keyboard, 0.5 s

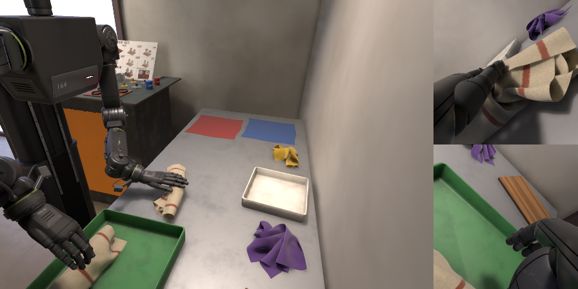R -297 441 340, -5 100 1, 97 5 -25, 81, tips 13 -11 103, 17 89 104, 4 90 105, -11 90 102, -24 88 86. L -164 580 677, 44 90 -1, -90 44 3, 25, tips 47 -87 63, 23 -120 82, 4 -129 86, -15 -121 82, -33 -104 71. Base. Camera 1383, 1 48 88, 100 -3 0

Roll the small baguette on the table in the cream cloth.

L> d20 f1 s1 j2 index 0 0 -1 little 1 1 1
